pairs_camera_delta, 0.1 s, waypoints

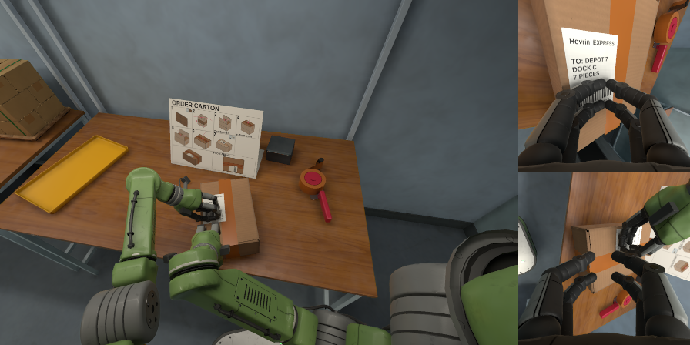R -130 192 620, -9 9 99, -13 -99 8, 23, tips 18 -20 147, 18 19 147, -18 20 147, -18 -19 147. L -151 136 758, 60 42 68, 78 -49 -39, 0, tips 18 10 146, 18 -4 147, -18 -5 146, -18 9 147. Base. Camera 799, 0 -64 -77

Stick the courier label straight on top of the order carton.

R: position x=+0 y=-1 z=+1 grip=+1 thumb thumb_x=+0 thumb_y=+0 thumb_z=+0 index index_x=+0 index_y=+0 index_z=+0 middle middle_x=+0 middle_y=+1 middle_z=+0 ring ring_x=+0 ring_y=-1 ring_z=+0 | L: position x=+1 y=+2 z=+1 rotation rx=-0.4 ry=+0.5 rz=-0.2 thumb thumb_x=+0 thumb_y=-5 thumb_z=+0 index index_x=+0 index_y=+3 index_z=-1 middle middle_x=+0 middle_y=+2 middle_z=-1 ring ring_x=+0 ring_y=-6 ring_z=-2 | base forward=-1 left=-1 turn_left=+0.0
